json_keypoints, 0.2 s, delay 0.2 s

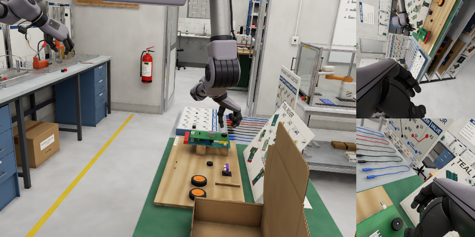R 265 -398 154, 0 -1 -100, 17 -99 1, 38, tips 14 20 124, 23 73 125, 5 73 125, -11 40 65, -27 38 59. L 400 310 431, 65 0 -76, 14 98 11, 24, tips 15 -27 124, 22 -66 125, 5 -67 125, -11 -40 66, -27 -38 59. Base. Camera -978 39 597, 94 -16 -31, -15 -99 6
{"right": {"points": [264.9, -397.3, 273.7, 260.1, -369.4, 153.5, 269.7, -426.8, 153.9], "thumb": [14.3, 20.0, 123.9], "index": [22.8, 72.9, 125.0], "middle": [5.0, 73.5, 125.0], "ring": [-11.3, 40.0, 65.3], "little": [-27.1, 37.9, 58.7]}, "left": {"points": [322.2, 310.3, 522.4, 402.6, 331.9, 433.1, 396.6, 288.2, 428.2], "thumb": [15.2, -27.1, 123.9], "index": [22.2, -66.5, 125.4], "middle": [5.0, -66.7, 125.2], "ring": [-11.3, -40.0, 65.5], "little": [-27.0, -37.5, 59.1]}, "base": [0.0, 0.0, 0.000]}

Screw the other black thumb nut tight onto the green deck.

{"right": {"points": [248.2, -408.0, 292.9, 240.3, -381.4, 172.5, 257.3, -437.8, 173.3], "thumb": [15.3, 19.8, 123.9], "index": [23.4, 73.1, 125.0], "middle": [5.0, 73.4, 124.9], "ring": [-11.4, 40.0, 65.7], "little": [-27.4, 37.9, 58.6]}, "left": {"points": [322.0, 310.3, 522.3, 402.5, 332.1, 433.1, 396.4, 288.0, 428.1], "thumb": [15.3, -27.2, 123.9], "index": [21.9, -66.7, 125.4], "middle": [5.0, -67.4, 125.2], "ring": [-11.5, -40.0, 65.6], "little": [-27.3, -37.5, 59.1]}, "base": [0.1, -0.1, 0.000]}
